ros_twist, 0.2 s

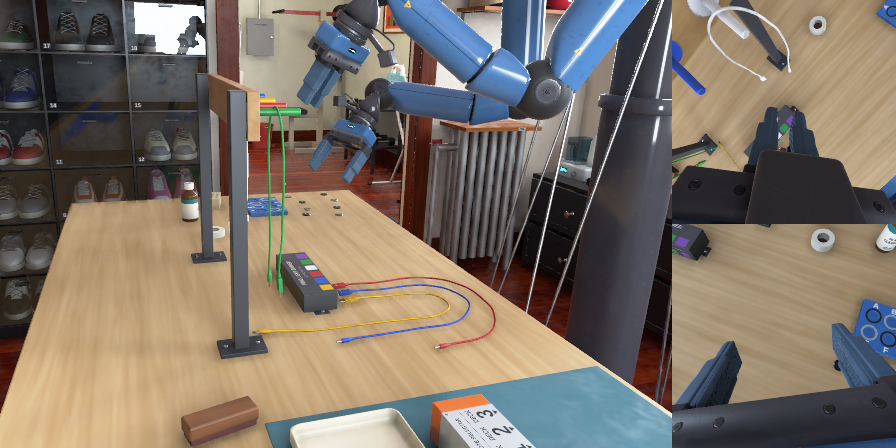R 466 -285 131, 61 26 -75, 50 -86 11, 94. L 586 -41 317, 45 -26 -85, -81 -52 -27, 16. Base. Camera 877 984 407, -31 -91 -29, -95 31 3

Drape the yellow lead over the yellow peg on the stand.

right_twist: {linear: {x: 0.000, y: 0.000, z: 0.000}, angular: {x: 0.00, y: 0.00, z: 0.00}}
right_gripper: {position: 0.094}
left_twist: {linear: {x: -0.071, y: 0.153, z: -0.152}, angular: {x: -0.14, y: 0.07, z: 0.35}}
left_gripper: {position: 0.019}
cmd_vel: {linear: {x: 0.000, y: 0.000}, angular: {z: 0.00}}
